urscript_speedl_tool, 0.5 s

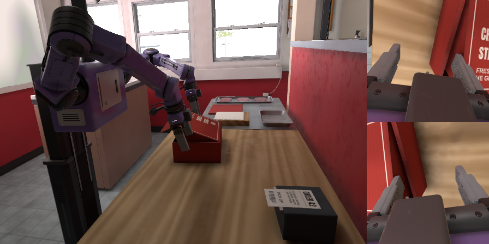R -7 326 869, 26 95 17, -16 22 -96, 92. L 48 328 1234, 19 96 -23, -14 -20 -97, 92. Base. Camera 1264, -2 29 96, 100 6 0

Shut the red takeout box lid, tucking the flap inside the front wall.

speedl(in_tool([-0.002, 0.021, -0.013, -0.01, -0.03, 0.00]), a=5) # right
rq_move(0) # right
speedl(in_tool([0.005, -0.019, -0.019, 0.00, 0.00, 0.00]), a=5) # left
rq_move(0) # left
set_base([0.000, 0.000, 0.000])
